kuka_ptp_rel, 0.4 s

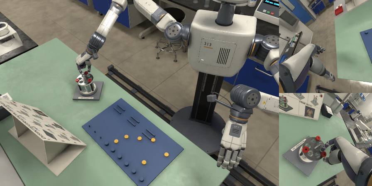R joints 43 123 -70 110 66 -44 73, 297 -685 123, -1 0 -100, 49 -87 0, 6, tips 4 32 125, 27 62 126, 7 44 69, -10 41 63, -22 41 56. L joints 80 30 -60 100 51 -98 56, 608 112 230, 0 0 -100, -100 0 0, 96, tips 15 12 123, 21 -106 124, 4 -106 125, -13 -107 122, -28 -104 102. Torso joints 630. Base. Camera 1084 14 1008, -61 -28 -74, -37 93 -6

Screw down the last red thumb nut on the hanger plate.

R: GRIP(0.0)
R: SET_thumb({thumb_x 12.1, thumb_y 12.6, thumb_z -2.5})
R: SET_index({index_x -7.8, index_y -13.5, index_z -4.9})
